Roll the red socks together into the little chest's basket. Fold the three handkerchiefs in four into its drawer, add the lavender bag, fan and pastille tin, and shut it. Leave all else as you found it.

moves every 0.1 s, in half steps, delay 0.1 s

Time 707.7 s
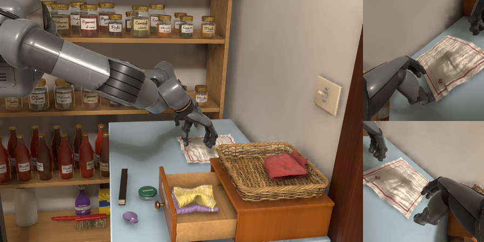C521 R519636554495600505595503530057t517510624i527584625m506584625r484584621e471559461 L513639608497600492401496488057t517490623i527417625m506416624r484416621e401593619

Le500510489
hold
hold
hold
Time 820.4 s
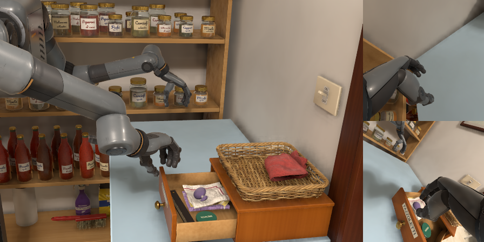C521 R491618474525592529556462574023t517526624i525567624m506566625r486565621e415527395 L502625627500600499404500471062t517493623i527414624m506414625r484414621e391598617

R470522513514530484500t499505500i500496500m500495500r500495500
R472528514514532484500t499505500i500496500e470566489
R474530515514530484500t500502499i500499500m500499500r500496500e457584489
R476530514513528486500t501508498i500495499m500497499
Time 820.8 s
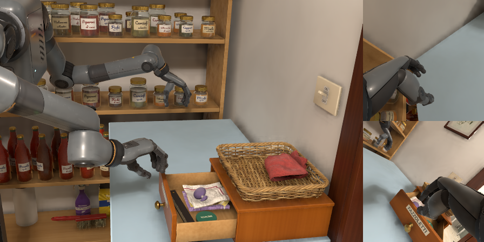C521 R485623477542585531566448554013t517532624i525562625m506560625r486560621e410536393 L502625627500600499404500471062t517493623i527414624m506414625r484414621e391598617

R481530513513526486500t500505500i500496500m500495500r500496500
R487528514510524487500t500503500r500495500
R492528514508522486500t500501501i500497501m500496501r500495500
R499530513506522487500t500503500i500496500m500495500r500496500
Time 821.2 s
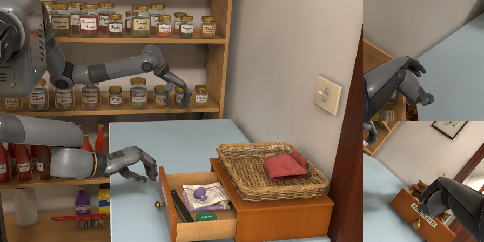C521 R482628480557577528569436535003t517537623i524558624m506556625r487556621e400555394 L502625627500600499404500471062t517493623i527414624m506414625r484414621e391598617

R503534512506522487500i500495500r500497500
R508532517504520486500t500504500i500495499
R509530515503518488500t500503499i500498499
R510528513505516489500t501509497i500495498m500497499
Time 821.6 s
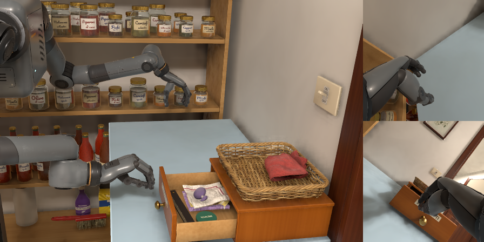C521 R483635483568570521566428521000t517540623i524553625m506551625r487552621e392573401 L502625627500600499404500471062t517493623i527414624m506414625r484414621e391598617

R510526511504514491500t502516494i499491497m500495498
R508518508502508495500t501508497i500494498m500497498
R505508504501504498500t500501500i500498500m500500499
hold
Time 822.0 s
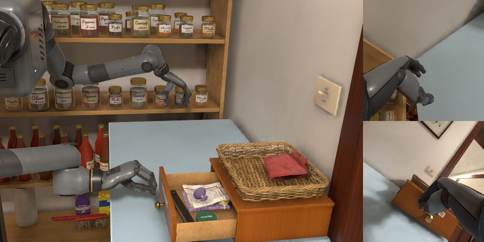C521 R486640485575565516563424513000t517543623i524552625m506550624r487551621e390584408 L502625627500600499404500471062t517493623i527414624m506414625r484414621e391598617

R500500500i500498499
Rm500499500
hold
R500500500
R505500502
R512500503
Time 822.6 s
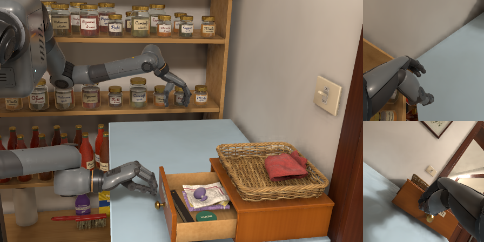C521 R486640485575565515563424513000t516541623i524553624m506551624r487551621e390584408 L502625627500600499404500471062t517493623i527414624m506414625r484414621e391598617

R518500504
R521500503
R524500504
R528500506
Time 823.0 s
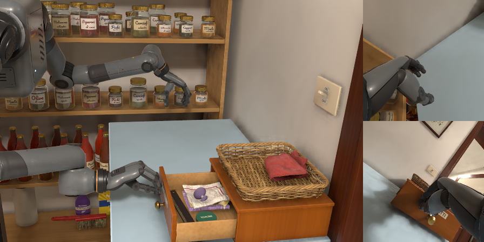C521 R489640486575565515563424513000t516541623i524553624m506551624r487551621e392585409 L502625627500600499404500471062t517493623i527414624m506414625r484414621e391598617

R534500507
R541500507
R544500509
R544500509500500500500
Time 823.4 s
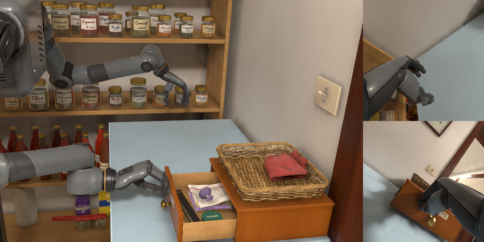C521 R495640487575564515563424512000t517541623i524552624m506548623r487551621e395588411 L502625627500600499404500471062t517493623i527414624m506414625r484414621e391598617

R544500509
R544500509
R544500509
R542500510
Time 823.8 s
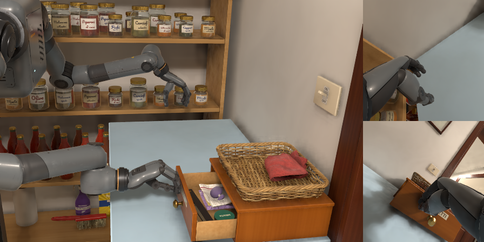C521 R503640488575564515563423512000t517540623i524552624m506548623r487551621e400590414 L502625627500600500404500471062t517493623i527414624m506414625r484414621e391598617

R540500509
R538500508
R540500509
R542500510t501503499
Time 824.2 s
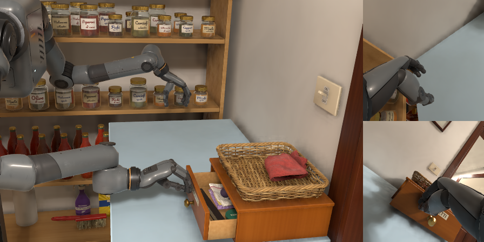C521 R510640490575564515563423512000t517540623i524552624m506548623r487551621e405592416 L502625627500600500404500471062t517493623i527414624m506414625r484414621e391598617

R542500510
R540500509m500503501
R535500509
R533500508
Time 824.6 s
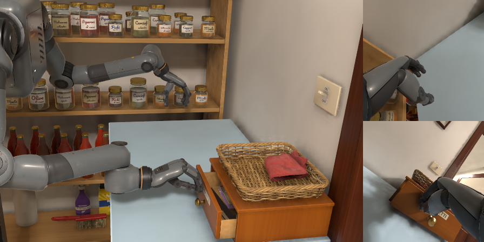C521 R518640491575564515563423512000t517540623i524552624m506548623r487551621e410594419 L502625627500600500404500471062t517493623i527414624m506414625r484414621e391598617

R532500508
R527500508
R519500506
R514500504
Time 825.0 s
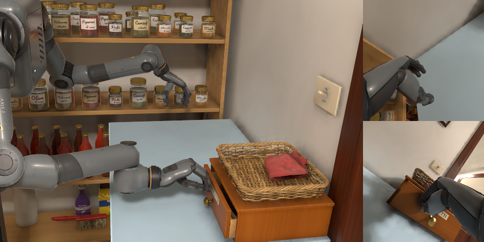C521 R523640492575564515563423512000t517540623i524552624m506548623r487551621e414595421 L502625627500600500404500471062t517493623i527414624m506414625r484414621e391598617

R507500503500500500500
R505500502
hold
Rm500502501
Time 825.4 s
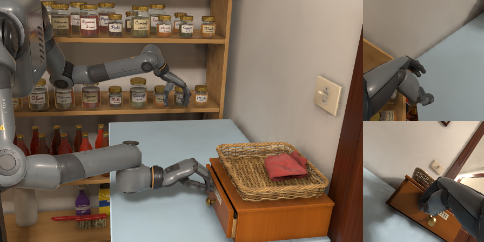C521 R524640492575564515563423512000t517540623i524552624m506548623r487551621e415595421 L502625627500600499404500471062t517493623i527414624m506414625r484414621e391598617

R505500502
R509500504
R514500504
R515500505
R517500505
R517500505
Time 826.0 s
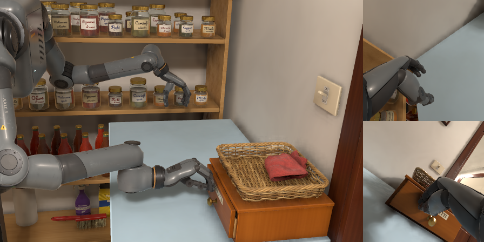C521 R526640493575564515563423512000t517540623i524552624m506548623r487551621e416595422 L502625627500600500404500471062t517493623i527414624m506414625r484414621e391598617

R515500505
hold
hold
hold
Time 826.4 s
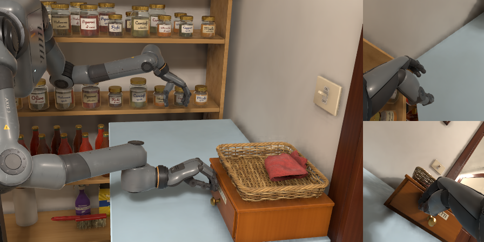C521 R528640493575564515563423512000t517540623i524552624m506548623r487551621e417595423 L502625627500600499404500471062t517493623i527414624m506414625r484414621e391598617

R507500503
R509500504
R509500504
R509500504
R507500503
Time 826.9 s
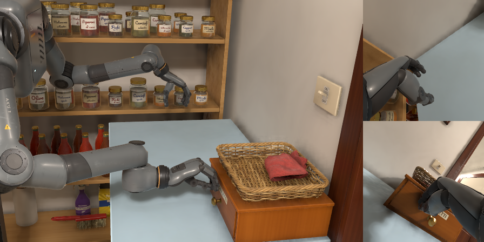C521 R528640493575564515563423512000t517540623i524552624m506548623r487551621e418595423 L502625627500600499404500471062t517493623i527414624m506414625r484414621e391598617

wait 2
R507500503
R509500504
R509500504
Ri500499500
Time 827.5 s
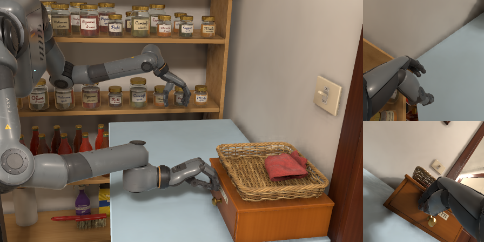C521 R529640493575564515563423512000t517540623i524551624m506547623r487551621e418595423 L502625627500600500404500471062t517493623i527414624m506414625r484414621e391598617

Rt500504499
hold
R510500502
Rt501504499
R507500503m500504502
R496500500t501502499i500501500m500506502r500502500
R479498497t500500499i500503500m500508502r500503500
R461496494t500494500i501507501m500511502r499508500
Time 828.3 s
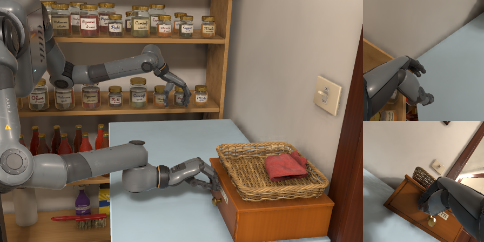C521 R528640493575564515563423512000t517540623i524552624m506550624r487552621e418595423 L502625627500600499404500471062t517493623i527414624m506414625r484414621e391598617

R448494488t500497500i500503500m500504500r500504500
R448492488t500493501i501507501m500507500r499507500
R457490489t500498501i500503500m500502500r500502500 L501498498
R463486490499500502500t500493500i501507500m500507500r499507500
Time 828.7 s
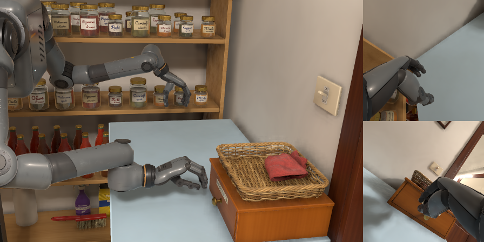C521 R518638491575564515563423512007t517535624i525558625m506559625r486559621e411593419 L502625627500600499404500471062t517493623i527414624m506414625r484414621e391598617

R465480491498498504500t500498500i500502500m500502500r500502500
R467472492498496504500t500494500i501506500m500506500r499506500
R469468491498496504500t500498500i500501500m500501500r500501500 L497500501
R472466490500496504500t500493500i501506500m500506500r499506500
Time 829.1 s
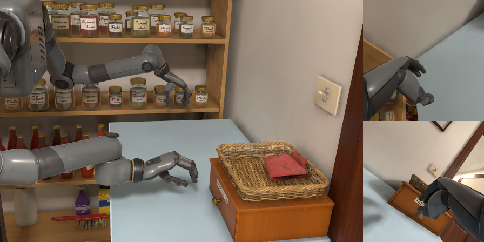C521 R510633489573566516564425514017t517530624i525564625m506564625r486564621e406589413 L502625627500600499404500471062t517493623i527414624m506414625r484414621e391598617

R475466491500496504500t500499500i500501500m500501500r500501500
R477468492498496505500t500494500i501506500m500506500r499506500
R481470494498496505500t500499500i500501500m500501500r500501500
R484470493499496506500t500493500i501507500m500507500r499507500
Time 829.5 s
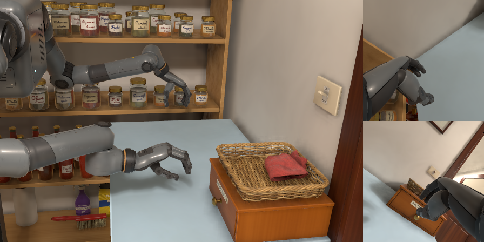C521 R505626487570569517567428517026t517526624i525568625m506568625r486568621e405581406 L502625627500600499404500471062t517493623i527414624m506414625r484414621e391598617

R486470492500496504500t500499500i500501500m500501500r500501500
R488470492498494504500t500494500i501506500m500506500r499506500
R488468492498494505500t500499500i500501500m500501500r500501500
R489468491498494505500t500494500i501506500m500506500r499506500
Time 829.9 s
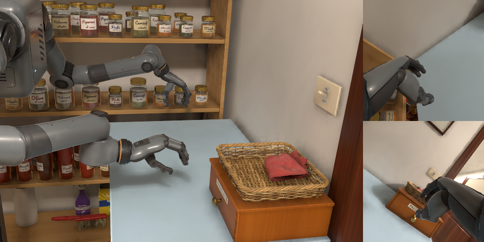C521 R501620486567572519569430520035t517521624i526573625m506573625r485573621e406572401 L502625627500600499404500471062t517493623i527414624m506414625r484414621e391598617

R491468490498492505500t500499500i500501500m500501500r500501500
R492468492499492506500t500494500i501506500m500506500r499506500
R492470492499492506500t500499500i500501500m500501500r500501500
R493472490498494505500t500493500i501506500m500506500r499506500
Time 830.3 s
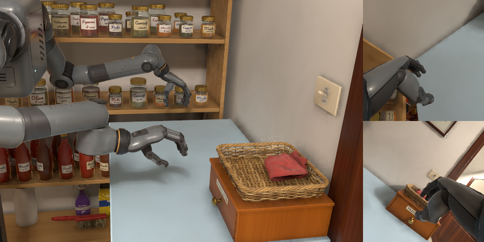C521 R499613484563575522571434525043t517517624i526577625m506577625r485577621e408560396 L502625627500600499404500471062t517493623i527414624m506414625r484414621e391598617

R494474493498494505500t500498500i500501500m500501500r500501500
R494476493498494505500t500493500i501506500m500506500r499506500
R496478494498494504500t500499500i500501500m500501500r500501500
R498484495498496504500t500494500i501506500m500506500r499506500
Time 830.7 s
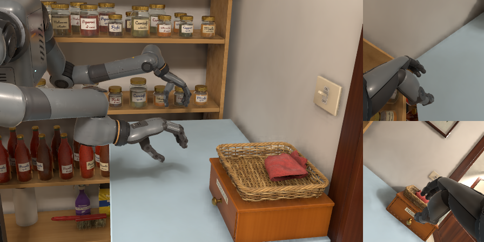C521 R497608483558578524572437529052t517512624i527581625m506581625r484582621e410548394 L502625627500600499404500471062t517493623i527414624m506414625r484414621e391598617

R499488497t500490500i501509500m500510500r499509500
R500492500499498502500r499509500
hold
hold
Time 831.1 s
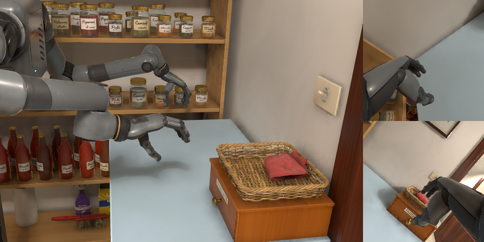C521 R497606482556579524573439531071t517503624i527590625m506591625r484590621e412542394 L502625627500600499404500471062t517493623i527414624m506414625r484414621e391598617

hold
hold
hold
hold
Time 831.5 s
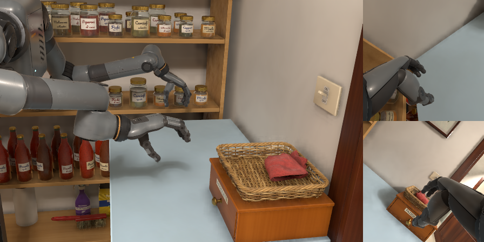C521 R497606482556579524573439531073t516502624i528591625m506592625r483591621e412542394 L502625627500600499404500471062t517493623i527414624m506414625r484414621e391598617

hold
hold
hold
hold
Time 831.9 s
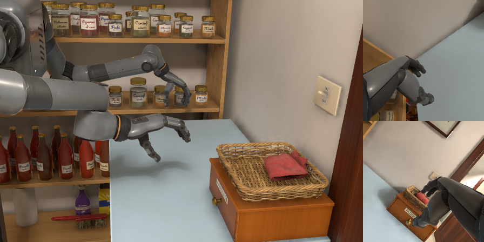C521 R497606482556579524573439531073t516502624i528591625m506592625r483591621e412542394 L502625627500600499404500471062t517493623i527414624m506414625r484414621e391598617

done
